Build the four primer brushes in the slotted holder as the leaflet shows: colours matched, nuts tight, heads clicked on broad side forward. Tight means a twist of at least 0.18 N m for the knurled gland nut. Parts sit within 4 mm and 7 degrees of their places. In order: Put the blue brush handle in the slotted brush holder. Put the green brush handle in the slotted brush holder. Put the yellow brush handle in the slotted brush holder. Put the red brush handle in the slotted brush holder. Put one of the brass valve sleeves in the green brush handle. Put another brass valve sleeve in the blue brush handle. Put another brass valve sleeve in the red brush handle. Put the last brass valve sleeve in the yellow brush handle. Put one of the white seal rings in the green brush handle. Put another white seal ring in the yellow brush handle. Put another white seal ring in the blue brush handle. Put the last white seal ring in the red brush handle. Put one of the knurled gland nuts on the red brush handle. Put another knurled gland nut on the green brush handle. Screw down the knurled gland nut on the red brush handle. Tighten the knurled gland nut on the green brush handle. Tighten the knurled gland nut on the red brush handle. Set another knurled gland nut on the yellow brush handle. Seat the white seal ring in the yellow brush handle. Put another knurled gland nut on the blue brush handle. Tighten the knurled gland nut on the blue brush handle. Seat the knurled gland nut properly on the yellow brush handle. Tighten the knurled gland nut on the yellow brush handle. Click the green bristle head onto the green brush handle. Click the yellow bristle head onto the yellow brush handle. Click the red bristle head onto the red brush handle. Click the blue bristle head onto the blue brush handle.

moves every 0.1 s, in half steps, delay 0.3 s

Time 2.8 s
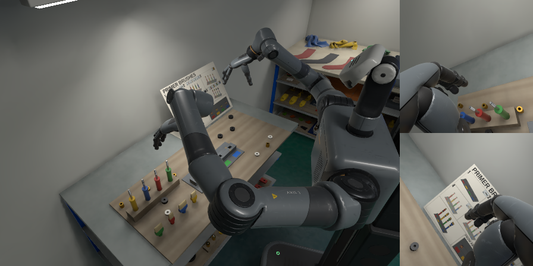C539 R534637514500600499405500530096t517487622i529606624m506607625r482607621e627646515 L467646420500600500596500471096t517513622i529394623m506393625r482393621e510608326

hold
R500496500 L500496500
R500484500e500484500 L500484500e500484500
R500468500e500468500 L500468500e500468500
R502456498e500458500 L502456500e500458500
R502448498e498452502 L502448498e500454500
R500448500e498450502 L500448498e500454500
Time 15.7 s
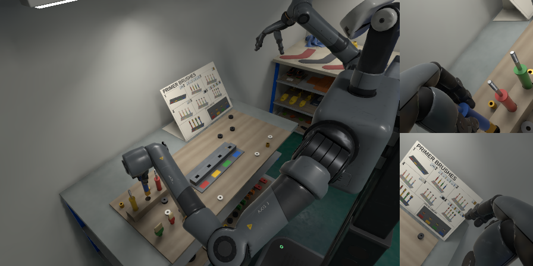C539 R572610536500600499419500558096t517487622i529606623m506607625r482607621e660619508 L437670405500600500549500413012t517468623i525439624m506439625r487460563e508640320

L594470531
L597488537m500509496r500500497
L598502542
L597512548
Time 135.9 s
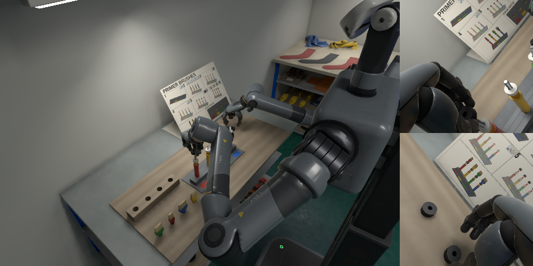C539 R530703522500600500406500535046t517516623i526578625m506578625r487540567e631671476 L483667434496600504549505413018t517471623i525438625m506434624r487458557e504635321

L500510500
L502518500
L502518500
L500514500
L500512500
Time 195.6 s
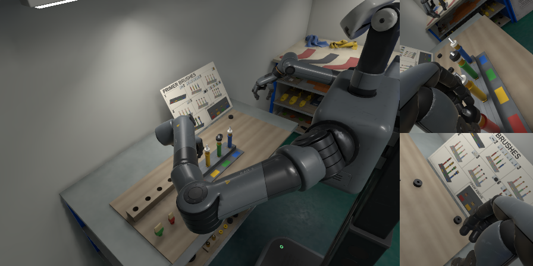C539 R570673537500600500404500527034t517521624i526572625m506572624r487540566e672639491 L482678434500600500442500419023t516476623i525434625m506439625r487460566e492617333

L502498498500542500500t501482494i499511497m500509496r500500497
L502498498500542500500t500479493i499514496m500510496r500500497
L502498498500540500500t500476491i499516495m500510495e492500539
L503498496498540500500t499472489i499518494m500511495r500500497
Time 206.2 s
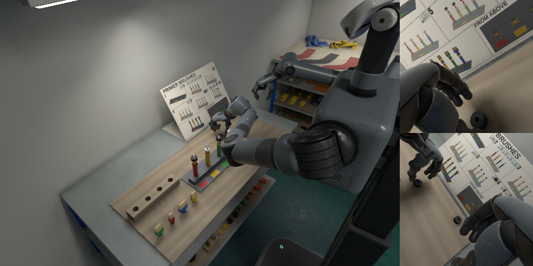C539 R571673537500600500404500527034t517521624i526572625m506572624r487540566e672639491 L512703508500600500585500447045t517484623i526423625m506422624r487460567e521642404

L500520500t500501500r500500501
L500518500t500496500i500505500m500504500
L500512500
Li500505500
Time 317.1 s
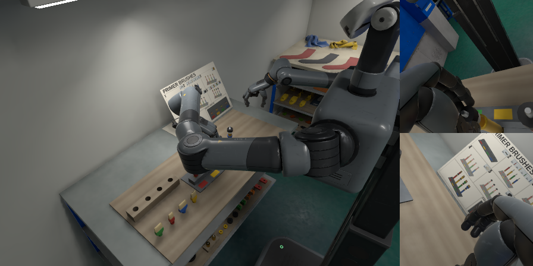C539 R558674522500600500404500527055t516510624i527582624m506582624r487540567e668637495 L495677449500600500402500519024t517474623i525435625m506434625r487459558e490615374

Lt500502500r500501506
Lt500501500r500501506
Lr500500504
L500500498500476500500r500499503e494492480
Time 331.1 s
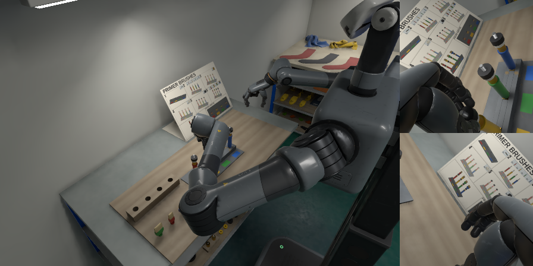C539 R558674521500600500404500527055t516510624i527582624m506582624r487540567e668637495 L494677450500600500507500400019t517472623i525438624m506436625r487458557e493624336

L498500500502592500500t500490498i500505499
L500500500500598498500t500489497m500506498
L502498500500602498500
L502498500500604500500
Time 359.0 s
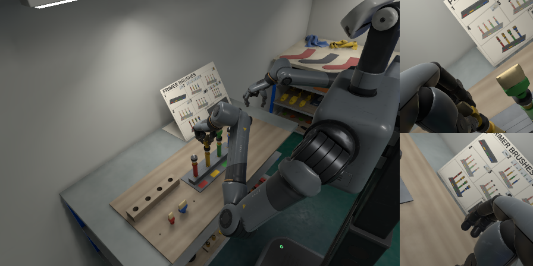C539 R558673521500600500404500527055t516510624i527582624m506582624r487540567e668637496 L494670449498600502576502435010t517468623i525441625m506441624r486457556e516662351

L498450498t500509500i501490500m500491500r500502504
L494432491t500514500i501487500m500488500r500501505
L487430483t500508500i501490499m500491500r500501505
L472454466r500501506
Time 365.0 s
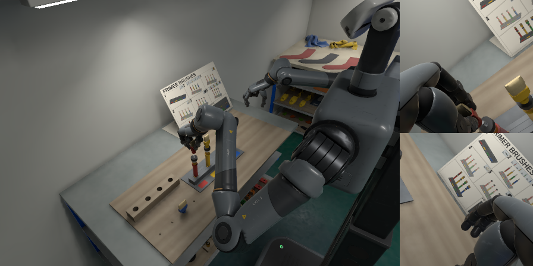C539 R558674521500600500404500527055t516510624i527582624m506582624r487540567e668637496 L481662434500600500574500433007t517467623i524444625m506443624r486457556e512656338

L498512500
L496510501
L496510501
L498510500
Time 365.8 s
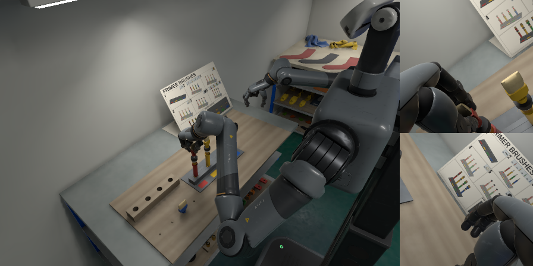C539 R558674521500600500404500527055t516510624i527582624m506582624r487540567e668637496 L481667435500600504575503434007t517467623i524444625m506443624r486457556e515658336

hold
L500520500
L502534500
L502530498
L500524500
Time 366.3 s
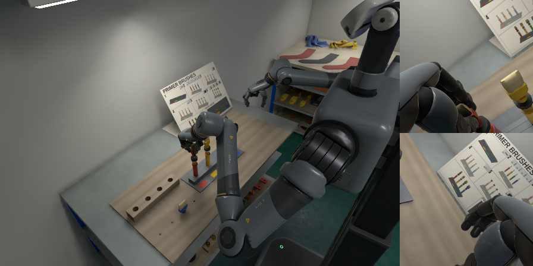C539 R558674521500600500404500527055t516510624i527582624m506582624r487540567e668637496 L481668435499600504575503434007t517467623i524444625m506443624r486457556e515658335

L498520500
L498518500
L500504500
L500490500t505472489i499518492m500513494
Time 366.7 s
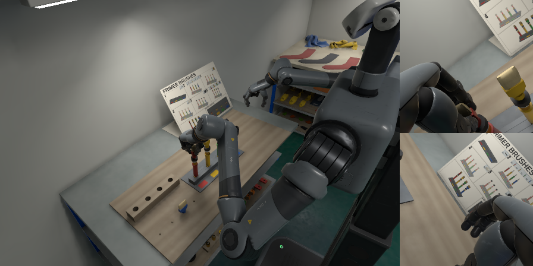C539 R558673521500600500404500527055t516510624i527582624m506582624r487540567e668637495 L481670435499600505575504434007t517467623i524444625m506444624r486457556e516658335

L498488500
hold
hold
hold
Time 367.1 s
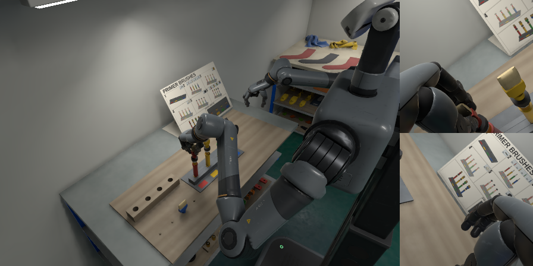C539 R558674521500600500404500527055t516510624i527582624m506582624r487540567e668637496 L481669435500600504575503434007t517467623i524444625m506443624r486457556e515658336

hold
hold
L500504500t503478492i499514494m500510495
L500510500t501492498i500505498m500503498
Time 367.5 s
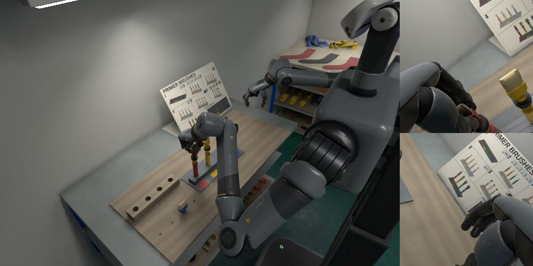C539 R558673521500600500404500527055t516510624i527582625m506582624r487540567e668637496 L481668435500600504575503434007t517467623i524444625m506444624r486457556e515658336

Lt500501500i500499500m500499500
Lt500501500i500499500m500499500
Lt500502500i500498500m500498500
L500498500t500502500i500498500m500498500
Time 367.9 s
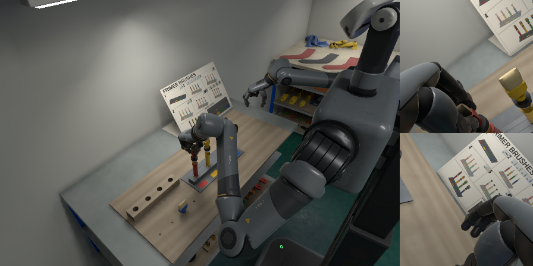C539 R558674521500600500404500527055t516510624i527582624m506582624r487540567e668637496 L481669435500600504575503434008t517468623i524444625m506443624r486457556e516658335

L500478500t500505500i501493500m500493500r500501502
L500454498t500503500m500496500r500502504
L495442493t500507500i501490499m500492500r500502506
L485446483t500507500i501490499m500491500r500502506
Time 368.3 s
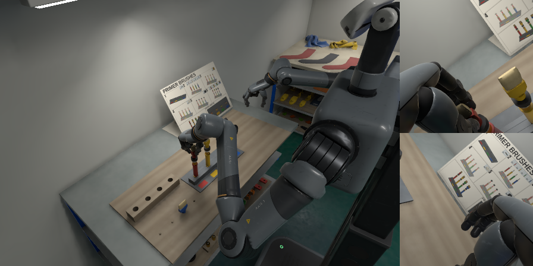C539 R558674521500600500404500527055t516510624i527582624m506582624r487540567e668637496 L481669435500600504575503434013t517470623i525441625m506441624r486457556e516658335

L472472466t500505500r500501505
L463502448498498500500t500502500i500496500r500501504
L462528433r500500503
L466546426498500500500
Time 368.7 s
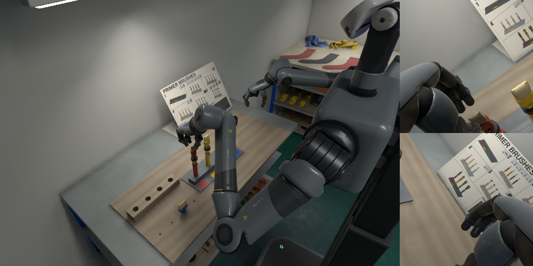C539 R558674521500600500404500527055t516510624i527582625m506582624r487540567e668637496 L480659433500600504575503434028t517477623i525432625m506433625r487459562e512656337

L474554424
L481558423498500502500r500500501
L488562426
L494566429496498499500
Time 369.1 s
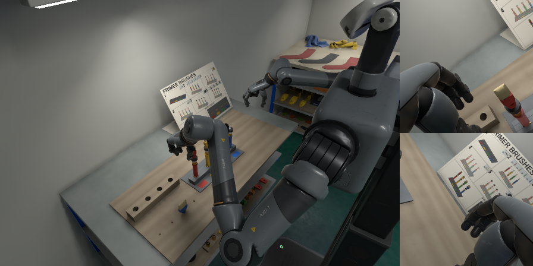C539 R558674521500600500404500527055t516510624i527582624m506582624r487540567e668637496 L471665417500600503575501434034t517479623i526428625m506428625r487460566e520656322

L498574438
L498578449
L500568467
L501552484
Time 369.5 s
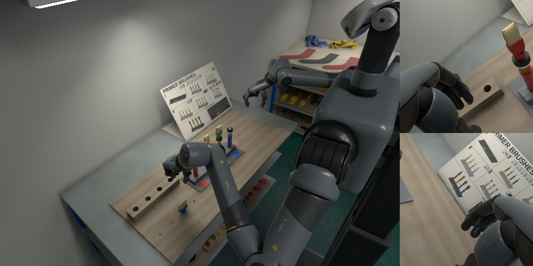C539 R558674521500600500404500527055t516510624i527582625m506582624r487540567e668637496 L469678401500600501576500434034t517479623i526428625m506428625r487460567e533656310

L501530494
hold
L500502500
hold
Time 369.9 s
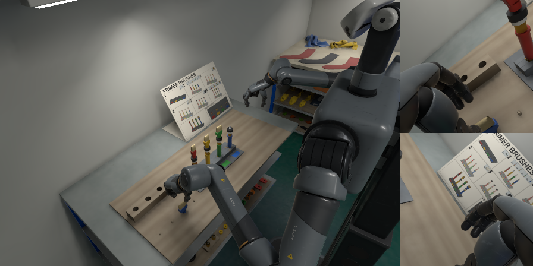C539 R558674521500600500404500527055t516510624i527582624m506582624r487540567e668637496 L469692395501600500576500434034t517479623i526428625m506428625r487460567e540657307

L500502500t500498500i500502500m500503500
L500522500t500496500i500504500m500504500
L502544498t500496500i500504500m500504500
L502550498i500501500m500501500
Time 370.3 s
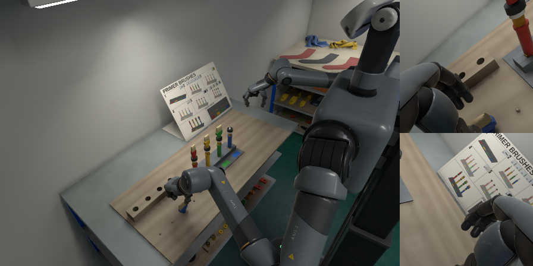C539 R558674521500600500404500527055t516510624i527582624m506582624r487540567e668637496 L469693395500600500576500434034t517479623i526428625m506428625r487460567e540657307

L502544500t501490498i500505499m500505498r500500498
L500534500500498502500t500497500i500504500m500505500r500501500
L500524500t500497500r500500501
L500512500t499500501i500503501m500503501r500500501
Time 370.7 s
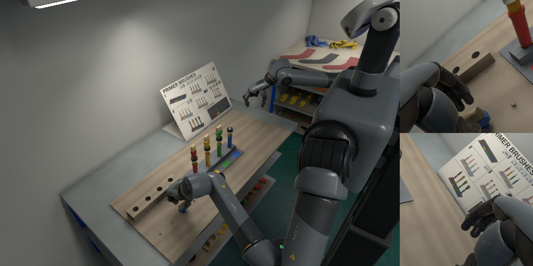C539 R558674521500600500404500527055t516510624i527582624m506582624r487540567e668637496 L469701395501600500576500434027t517475623i526431625m506432625r487460567e543659308

Lt499498500i500504500m500504500
Lt500497500i500505500m500505500
Lt500496500i499506500m500505500
Lm500505500
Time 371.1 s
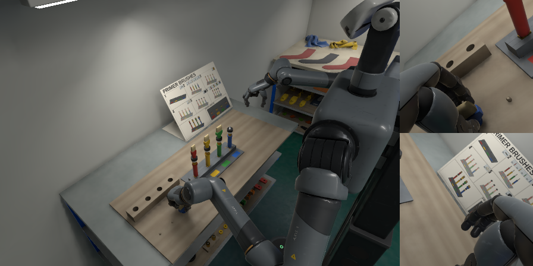C539 R558674521500600500404500527055t516510624i527582624m506582624r487540567e668637496 L469706395500600500576500435017t517471623i525436625m506437625r487460567e544660309

L500498500t500502500i499505500m500505500
L500488498t501493498i500504498m500504498r500500499
L500470500t502480493i499509496m500508495r500500497
L505446507t504469487i499512494m500511493
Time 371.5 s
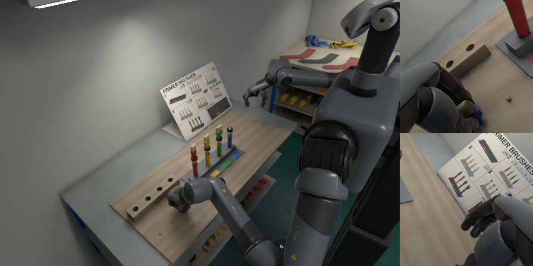C539 R558674521500600500404500527055t516510624i527582624m506582624r487540567e668637496 L469706395500600500576500435010t517469624i525441625m506442625r487460567e544660309

L509426516t504470487i499513494r500500497e472486497
L520416533498502500500i499514494m500513493r500500497e464490507
L529414549t503473488i499515494r500500497e458498524
L535418560r500500497e454504538
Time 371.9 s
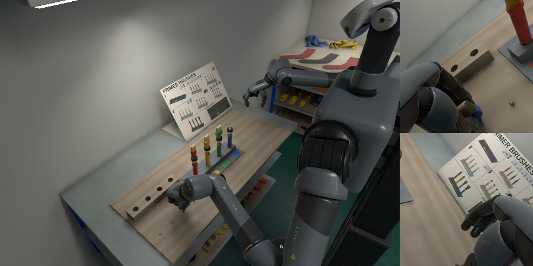C539 R558674521500600500404500527055t516510624i527582624m506582624r487540567e668637496 L470697396500600500576500435007t517466623i524442624m506443624r487460564e541658308

L538424567r500500497e448508547
L539430569
L543434572r500499497
L545436574500502498500
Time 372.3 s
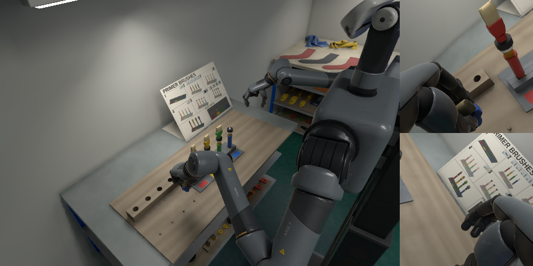C539 R558674521500600500404500527055t516510624i527582624m506582624r487540567e668637496 L476679407499600499576500435007t517466622i525442624m506443624r487460561e531658315

L545438574
L546438574500502500500
L546440576t504473489r500499499
L546442576
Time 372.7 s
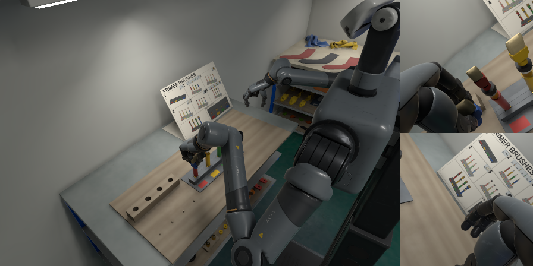C539 R558674521500600500404500527055t516510624i527582625m506582624r487540567e668637496 L486665423500600500575500434007t517466622i525442624m506443624r487459557e519659331

L548444577
L550444577
L550446577500502500500
L552450578
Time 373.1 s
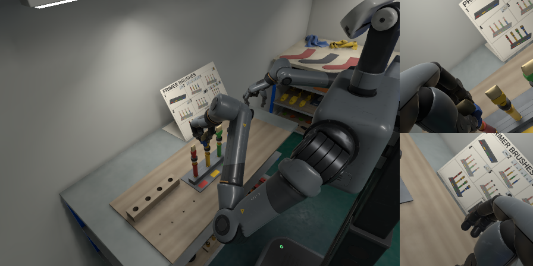C539 R558674521500600500404500527055t516510624i527582625m506582624r487540567e668637496 L494653437500600500575500434007t517466622i525442624m506443624r487458557e511657348

L554456580e492458594
L557470583e497456585
L557490583e510468575
L551522573
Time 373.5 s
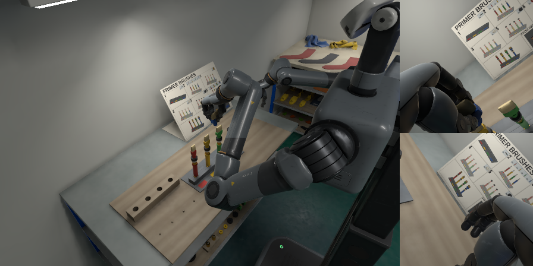C539 R558674521500600500404500527055t516510624i527582624m506582624r487540567e668637496 L507641457500600499575500434007t517466623i525442624m506443624r487458556e507649377

L541554559502502498500
L527580540
L514594523
L506586509
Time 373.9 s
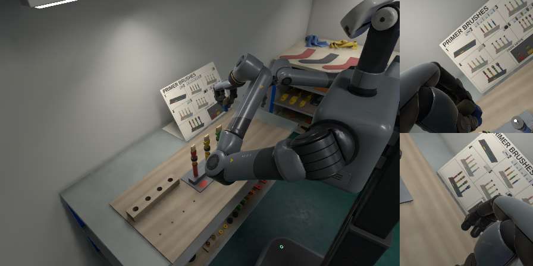C539 R558674521500600500404500527055t516510624i527582625m506582624r487540567e668637495 L517640472500600499575499434007t517466623i525442624m506443624r487458556e509644388

L502566502
L500536500
L500512498
hold
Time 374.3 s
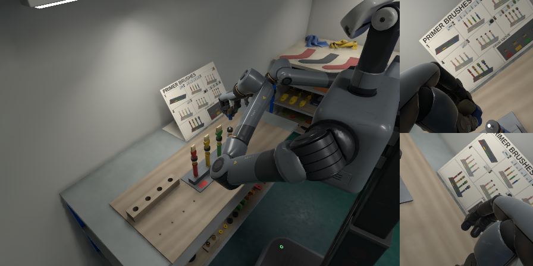C539 R558674521500600500404500527055t516510624i527582624m506582624r487540567e668637495 L521660479500600500574499433007t517466623i525442624m506443624r487458556e513651385

hold
L500500500
hold
hold
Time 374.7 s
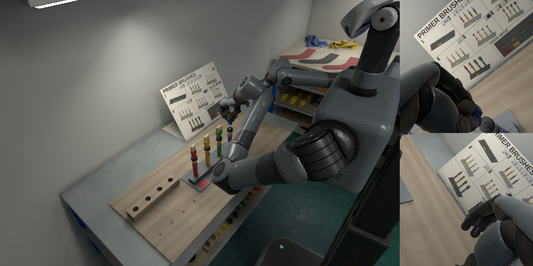C539 R558674521500600500404500527055t516510624i527582625m506582624r487540567e668637495 L521663479500600500574500433007t517466623i525442624m506443624r487458556e513652384

L502504500500506500500
L502508500500512500500
L502510500500514500500
L500510502500514500500e490496490
L498512502
L496512501
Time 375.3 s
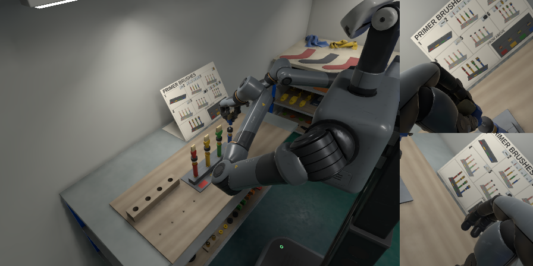C539 R558674521500600500404500527055t516510624i527582625m506582624r487540567e668637495 L522664479500600500570500429007t517466623i525442624m506443624r487458556e512652382

L496510501
L496510499
L498510500
L498510500
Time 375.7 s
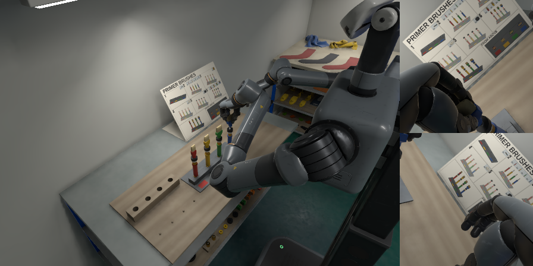C539 R558674521500600500404500527055t516510624i527582624m506582624r487540567e668637496 L521666480500600500567500425007t517466623i525442624m506443624r487458556e511652381

hold
hold
hold
L500522500
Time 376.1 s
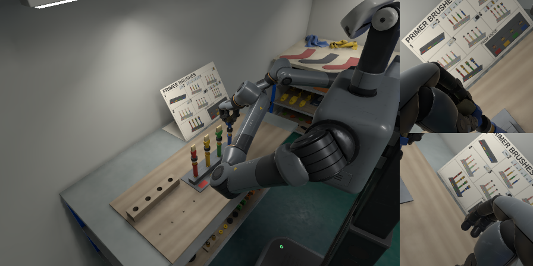C539 R558673521500600500404500527055t516510624i527582624m506582624r487540567e668637496 L521668479500600500567500426007t517466623i525442624m506443624r487458556e511652380

L502536498
L500534498
hold
hold
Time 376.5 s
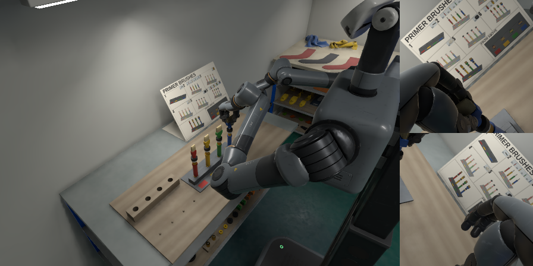C539 R558673521500600500404500527055t516510624i527582624m506582624r487540567e668637496 L521669480500600501567501425007t517466622i525442624m506443624r487458556e512652380

L498520500
L498506500
L498494500
L498492500
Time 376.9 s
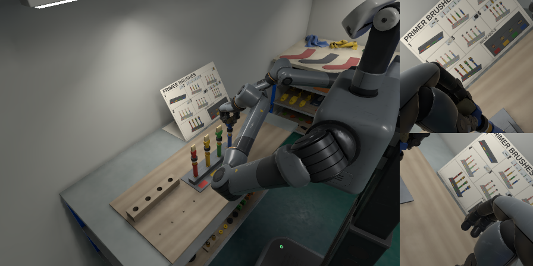C539 R558673521500600500404500527055t516510624i527582624m506582624r487540567e668637495 L521670480500600501567501425007t517466622i525442624m506443624r487458556e512653380

L500492500
hold
hold
hold
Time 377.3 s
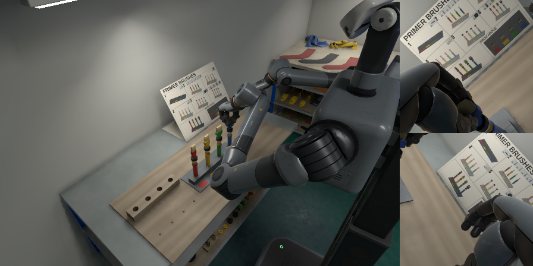C539 R558674522500600500404500527055t516510624i527582624m506582624r487540567e668637496 L521669479500600500567499426007t517466623i525442624m506443624r487458556e512653380

hold
L500506500t502479492i499512496m500510495r500499500
L500510500t501493498i500504499m500504499r500499500
Lt500501500i500499500m500499500r500501500
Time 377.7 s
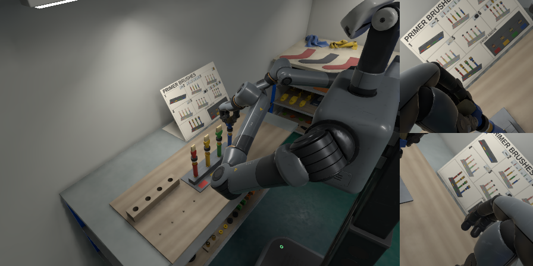C539 R558674521500600500404500527055t516510624i527582624m506582624r487540567e668637496 L521669479500600500567500426007t517466623i525442624m506443624r487458556e512653380

L500504498t500501500i500499500m500499500r500501500
Lt500501500i500498500m500498500
L498500500t500502500i500498500m500498500
L498480500t500505500i501494500m500493500r500500502
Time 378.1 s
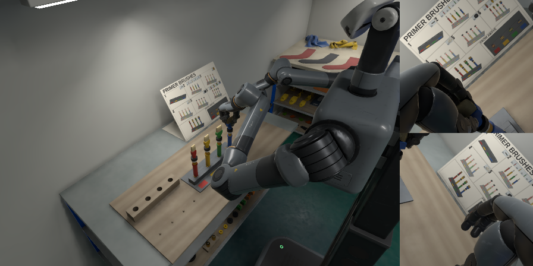C539 R558673521500600500404500527055t516510624i527582624m506582624r487540567e668637496 L521669479500600500567500426010t517468623i525440625m506442624r487458556e512653380

L498458498t500503500i500497500m500495500r500501504
L489450484t500507500i501492500m500491500r500501505
L474456466t500511500i501489500m500488500r500501505e480488480
L456468444t500516501i502484500m500484500r500501506e474494454
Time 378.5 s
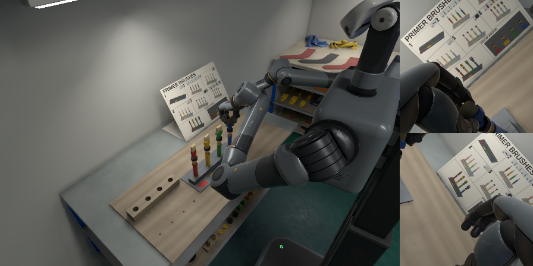C539 R558674521500600500404500527055t516510624i527582625m506582624r487540567e668637496 L521665479500600500567500426019t517472623i525436625m506436624r487458558e512652381

L445476428i501486500m500486500
L438482421t500508500m500492500
L439486419r500500502
L443488419
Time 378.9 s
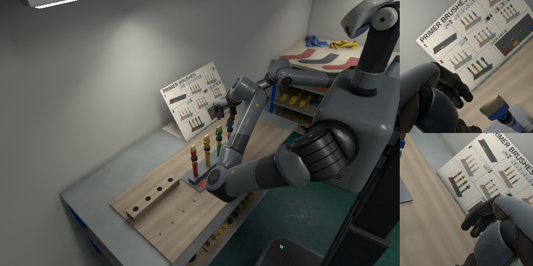C539 R558674521500600500404500527055t516510624i527582624m506582624r487540567e668637496 L512658468500600500567500426048t517486624i526421625m506421624r487460565e507651372

L444486420t500501500
L445486418
L443486415
L443486415e506488418
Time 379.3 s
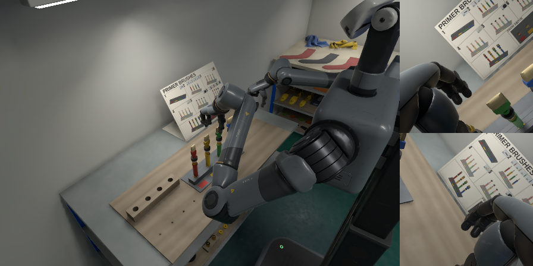C539 R558674521500600500404500527055t516510624i527582624m506582624r487540567e668637496 L501655453500600500567500426054t517488623i527418625m506418624r487460567e505652359

L445486416
L447486416
L447484416
L447484416
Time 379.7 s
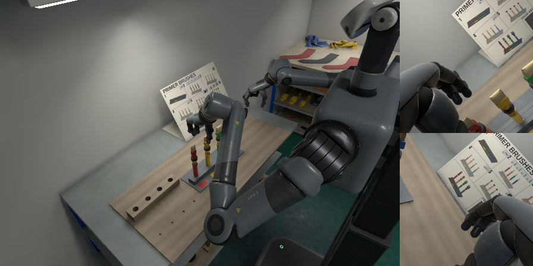C539 R558674521500600500404500527055t516510624i527582624m506582624r487540567e668637496 L487651432500600500567500425055t517489623i527417625m506418624r487460567e507650336

L451486419
L458488433
L469490451
L483494474
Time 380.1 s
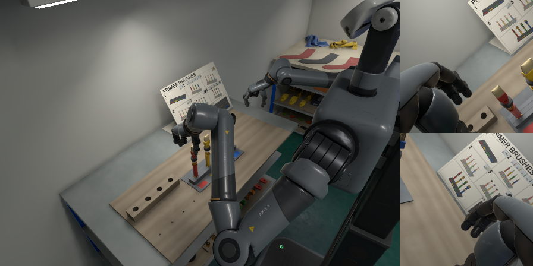C539 R558674521500600500404500527055t516510624i527582624m506582624r487540567e668637496 L476648413500600500566500425055t517489623i527417625m506418624r487460567e513649322

hold
L500500500
hold
hold
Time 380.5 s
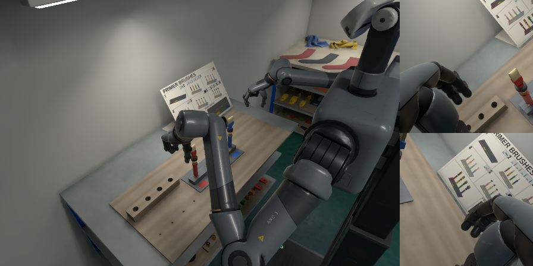C539 R558674521500600500404500527055t516510624i527582624m506582624r487540567e668637495 L472647406500600500567500425055t517489623i527417625m506418624r487460567e515648318

hold
hold
hold
hold
